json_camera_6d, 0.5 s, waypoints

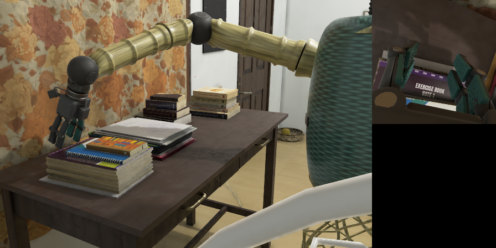R -377 41 1088, -36 83 42, 45 -24 86, 60. Base. Camera 426, -1 -96 -27
{"arm": {"position": [-0.377, 0.041, 1.088], "rotation": [-0.816, -0.503, 0.284, 0.449, -0.242, 0.860], "gripper": 0.060}, "base": [0.000, 0.000, 0.000]}

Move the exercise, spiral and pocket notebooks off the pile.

{"arm": {"position": [-0.361, 0.049, 1.081], "rotation": [-0.816, -0.503, 0.284, 0.449, -0.242, 0.860], "gripper": 0.060}, "base": [0.000, 0.000, 0.000]}
